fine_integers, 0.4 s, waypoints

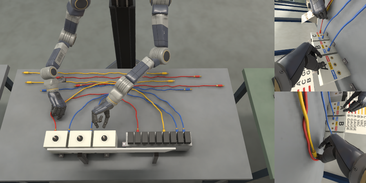R 585 -359 13, 61 -39 -69, 57 82 4, 10, tips 14 30 124, 16 65 125, 6 43 74, -10 40 66, -21 39 59. L 679 -93 114, 73 -3 -68, 0 100 -4, 7, tips 15 -31 124, 15 -63 126, 6 -44 74, -9 -40 66, -21 -39 59. Base. Camera 1076 81 1202, -47 1 -88, 1 100 0
58483,-35885,1302,7227,22305,-2533,980,1445,2965,12440,1553,6541,12530,635,4350,7447,-952,4046,6555,-2140,3922,5931,67862,-9318,11422,-164,23165,-498,690,1458,-3125,12447,1539,-6266,12580,619,-4364,7395,-945,-4046,6566,-2149,-3871,5915,0,0,0

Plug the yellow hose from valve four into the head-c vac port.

58627,-36210,950,7252,22348,-2426,2622,2177,1482,12542,1553,6841,12530,631,4343,7380,-952,4045,6561,-2124,3924,5940,67926,-9388,11379,-141,23209,-461,704,1491,-3054,12439,1469,-6336,12592,675,-4268,7271,-950,-3960,6469,-2114,-3882,5869,23,-29,-4
